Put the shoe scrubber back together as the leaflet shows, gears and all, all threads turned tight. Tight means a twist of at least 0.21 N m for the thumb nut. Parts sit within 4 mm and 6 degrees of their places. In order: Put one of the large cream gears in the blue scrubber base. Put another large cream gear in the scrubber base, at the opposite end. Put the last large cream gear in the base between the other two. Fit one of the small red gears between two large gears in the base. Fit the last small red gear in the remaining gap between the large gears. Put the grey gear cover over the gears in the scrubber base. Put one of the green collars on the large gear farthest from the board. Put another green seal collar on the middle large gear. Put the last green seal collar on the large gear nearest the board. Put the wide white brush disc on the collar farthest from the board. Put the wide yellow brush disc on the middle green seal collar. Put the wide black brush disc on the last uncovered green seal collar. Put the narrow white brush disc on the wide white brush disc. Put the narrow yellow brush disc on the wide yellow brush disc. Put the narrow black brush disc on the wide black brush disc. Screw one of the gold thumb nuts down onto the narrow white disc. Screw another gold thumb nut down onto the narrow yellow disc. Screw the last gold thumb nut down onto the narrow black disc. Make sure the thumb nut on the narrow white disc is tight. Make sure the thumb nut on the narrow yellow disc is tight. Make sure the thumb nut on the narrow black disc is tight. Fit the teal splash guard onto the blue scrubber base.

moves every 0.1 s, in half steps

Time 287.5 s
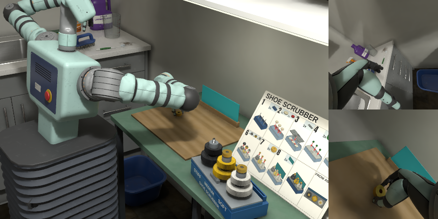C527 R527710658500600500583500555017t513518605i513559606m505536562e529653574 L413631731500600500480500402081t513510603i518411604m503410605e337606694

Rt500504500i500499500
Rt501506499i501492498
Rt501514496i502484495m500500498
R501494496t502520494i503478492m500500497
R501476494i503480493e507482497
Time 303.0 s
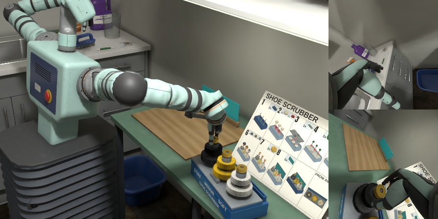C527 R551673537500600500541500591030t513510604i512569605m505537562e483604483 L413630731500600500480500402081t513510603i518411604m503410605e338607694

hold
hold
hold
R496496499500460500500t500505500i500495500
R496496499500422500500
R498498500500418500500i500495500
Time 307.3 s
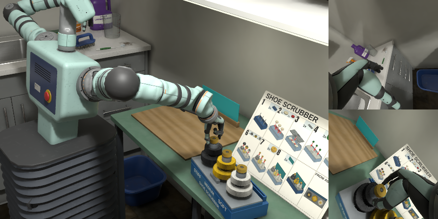C527 R550673537500600499572501570026t512513604i513567605m506536558e479601483 L413631731500600500480500402081t513510603i518411604m503410605e338606694

R500496502502420498500i500498500m500501504
R500496502502452500500
R498496500500484500500
Rm500500501
hold
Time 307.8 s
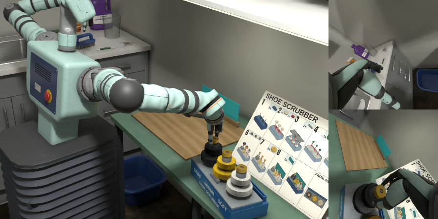C527 R551673537501600500548500588025t512513604i513565605m506537562e481608481 L413630731500600500480500402081t513510603i518411604m503410605e338606694

Rt500504500i500496500
R498498498500502500500t500505500i500495500
hold
R498496500500502502500t500504500i500496500
Rt500504500i500501500
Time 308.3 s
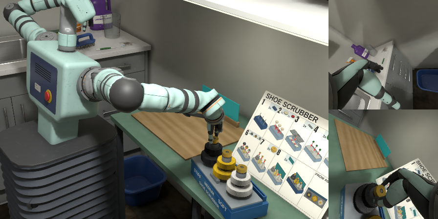C527 R550673537500600500549501587018t512518604i513561605m506537562e481607481 L413631731500600500480500402081t513510603i518411604m503410605e338606694

hold
Rt500501500i500498500
Rt501510498i501488498m500500499
R498498500500508498500t502513497i502485497m500500497
R498498500500532498500t501511497i501488497e487486501
R498498498500552500500t501512497i501488497m500500497
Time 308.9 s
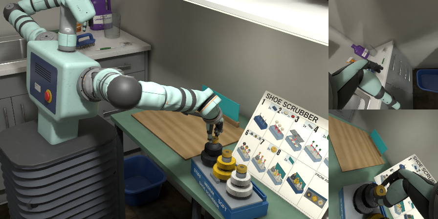C527 R550673537500600500563500578015t512521604i513559605m506537559e480606481 L413631731500600500480500402081t513510603i518411604m503410605e338606694

R498498498500560500500t501513497i501487497m500500497
R498496502500562500500t502515496i502485496e498452520
R495496503500562500500t503517495i502482495m500500497
R498498502500562500500t505520494i503480494
R498498502500562500500t506522493i504477493m500500498
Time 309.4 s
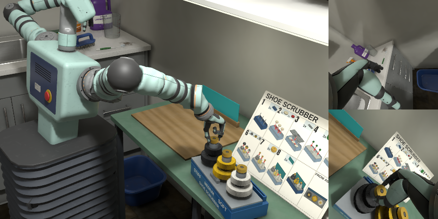C527 R550673538499600500595501530013t510522604i513558605m506537555e480595485 L413631731500600500480500402081t513510603i518411604m503410605e338606694

R500496502500556498500t506524491i504475491m500500498
R500496502500532498500
Rt509525491m500501498
R498496500t510525491
hold
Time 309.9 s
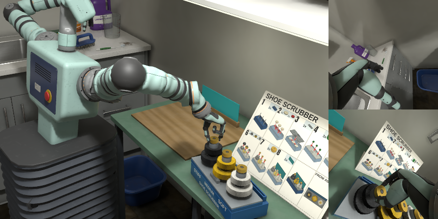C527 R551673538500600500599500511013t508522604i513557605m506538553e482596486 L413630731500600500480500402081t513510603i518411604m503410605e338606694

Rt507517495i502484495
Rt501504499i500496499
R498496500500502500500t499499500i500501500m500499501
Rt500499500i500501500
R496496497500492500500t500498500i500502500
R497498495500460500500t500498500i500502500e483502494
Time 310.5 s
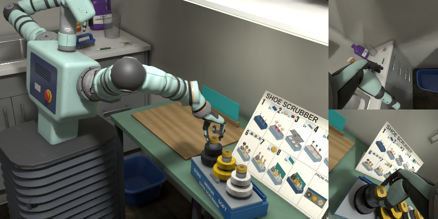C527 R551673538500600500599500511016t507520604i513560605m506537554e482595486 L413631731500600500480500402081t513510603i518411604m503410605e338606694

R497500493500432502500t501493500i500506500m500500502
R499498494500426500500t503494500i500507500m500500505e488510491
R501496494500428498500t504496500i500506500
R501496496500424498500i500501500m500500505
R500496500502420500500t503500500i500498500m499500504
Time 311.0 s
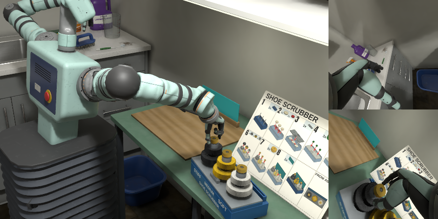C527 R551673537500600499569501572026t511514604i513568605m506537559e479602482 L413631731500600500480500402081t513510603i518411604m503410605e338607694

R500496502502442500500
Rt501500501m500500502
R496496499500496500500
Rm500500501
Rt500502500i500499500
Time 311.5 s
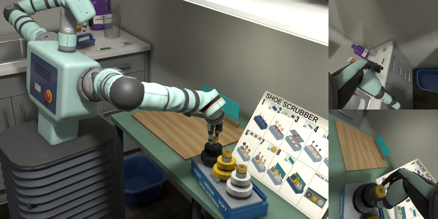C527 R551673537500600500548500588024t512514605i513565605m505537562e481607481 L413631731500600500480500402081t513510603i518411604m503410605e338607694

R496498501t500505500i500495500
R494500501t500505500
Rt500505500i500495500
Rt500505500i500495500
Rt500505500i500501500
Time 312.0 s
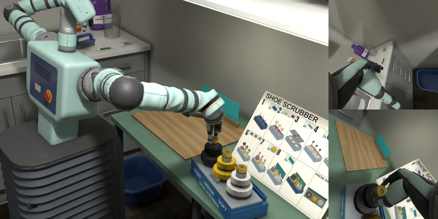C527 R550673537500600500548500587016t513519605i513561605m505536562e481606481 L413631731500600500480500402081t513510603i518411604m503410605e338607694

Rt500505500i500501500
Rt500503499i500496499
R498498500500502500500t501513496i501485497m500500498
R498498502500514500500t502522492i503476493m500500497
R498496502500530500500t503526490i504473490
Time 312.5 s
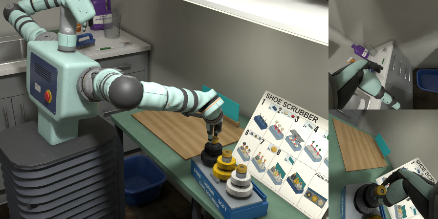C527 R550673537500600500550500586013t513522604i512560605m505536561e481606481 L413630731500600500480500402081t513510603i518411604m503410605e338607694

R498496502500540498500i504474491m500500497e489478504
R500496500500542498500m500500497
R500496498500542500500t506527490
R500498498500542500500m500500497
R500498500500542500500
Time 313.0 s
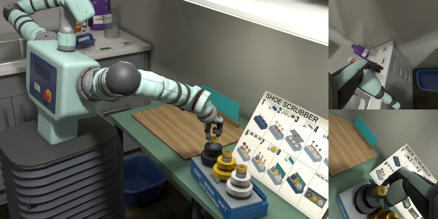C527 R550673538500600500581500559012t509522604i512558605m505537557e479597484 L413631731500600500480500402081t513510603i518411604m503410605e338606694

R498496498500542500500
R500498498500542500500t509526490m500500498
R501498496500542500500t511527490
R501496496500544498500
R501496496500544498500t513527490m500501499e513512499
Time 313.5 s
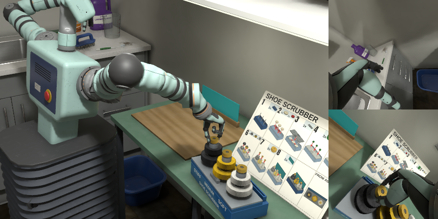C527 R550673538500600500597500523012t506523604i514557605m505537554e481594487 L413631731500600500480500402081t513510603i518411604m503410605e338606694

R500496498500530500500
hold
Rt515527490
hold
Rt514523492i502479493
Rt506510498i500491498
R498496498t499500500i499500500
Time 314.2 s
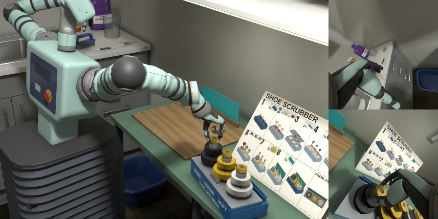C527 R550673538500600500599500511013t506522604i516558605m505538553e482595487 L413630731500600500480500402081t513510603i518411604m503410605e338606694

Rt499499500i499501500
R498498498500500500500t500498500i499502500
R497498495500476500500t501498500i500502500
R497498493502444502500t502495500i500504500
R497498493502430502500t504492500i499508500m500499504e486496499
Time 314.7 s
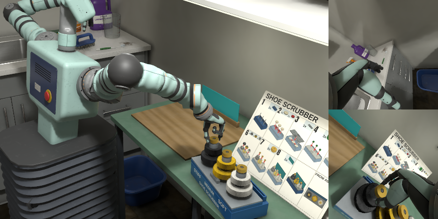C527 R550673537499600500593502538020t506518604i515563606m505538553e480593487 L413631731500600500480500402081t513510603i518411604m503410605e338606694

R501496494500430498500t505494500i498508499m500499506e491526484
R503498496500428498500t505497500i498504499m500499506
R500498498500422500500i499499500m500500505
R498496502502428500500t503500500i500497500m500500504
R497496504502458498500
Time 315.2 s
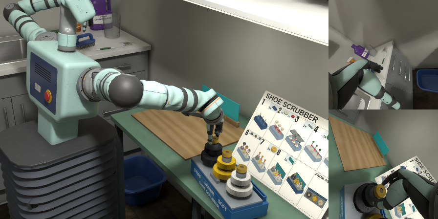C527 R551673537500600500551500586025t512513604i513566605m505536561e481605482 L413630731500600500480500402081t513510603i518411604m503410605e338607694

R498496502502486498500
R496496499500498500500
hold
hold
Rt500504500i500496500
R498498498500502502500t500505500i500495500
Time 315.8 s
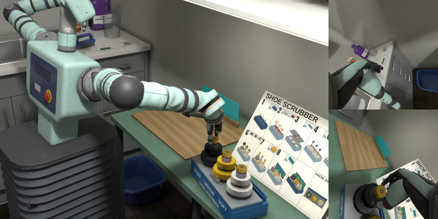C527 R550673537500600500548500588024t513514604i513565605m505536562e481606481 L413630731500600500480500402081t513510603i518411604m503410605e338606694

hold
Rt500504500i500496500
Rt500503500i500496500
Rt500503500i500501500
Rt500503500
R498498500500502500500t500499500i500499500
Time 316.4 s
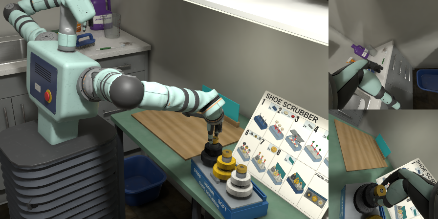C527 R550673537499600500549500587017t513520604i513562605m505536562e482606482 L413630731500600500480500402081t513510603i518411604m503410605e338607694

R498498500500516500500t501509498i501488498m500500499
R498496502500532500500t501519494i502478494m500500497e487484501
R498496502500540500500t502522493i503477493
R498498500500542498500m500500497
R501498496500542498500t503523492i503477491m500500497
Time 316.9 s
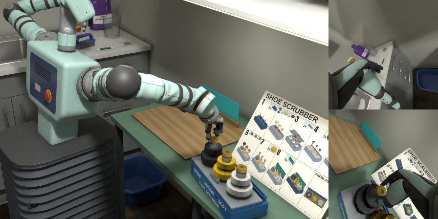C527 R550673538500600500574500567012t511522604i515558605m505536559e479600483 L413631731500600500480500402081t513510603i518411604m503410605e338606694

R501496496500542500500t504524492i502477491e500464518
R501496496500542500500m500500497
R503498495500542500500t507524491
R504498493498542500500
R504498491498544500500t510524491m500500498e508502502
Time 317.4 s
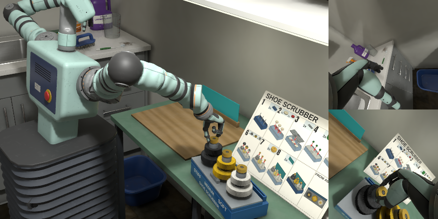C527 R550673539499600500594501534011t507522603i515556605m505536555e480593487 L413631732500600500480500402081t513510603i518411604m503410605e338606694

R504496491500544498500e509510498
R504496489500542498500
R505496487498528498500t511524491m500501499
R503496484t500521492i502477491m500501499
hold
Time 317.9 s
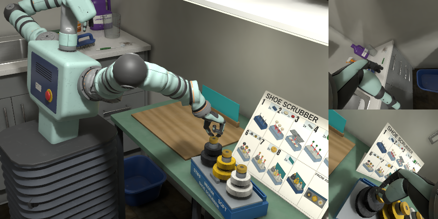C527 R551673540500600501599500511000t521537599i514550603m505537554e483594487 L413631732500600500480500402081t513510603i518411604m503410605e337607694

Rt495510497m500501499
Rt496504499
Rt496507498i504482492
Rt496507497i504481491
Rt495507497
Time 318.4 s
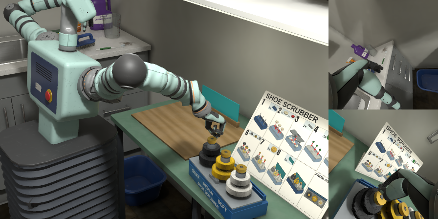C527 R551673539500600501599500511000t520546597i514545603m505538552e482594487 L413631732500600500480500402081t513510603i518411604m503410605e337607693

Rt496506498i504482491
hold
R494490499i504481491
R496480509500500502500t495506497i504480490
R496468509
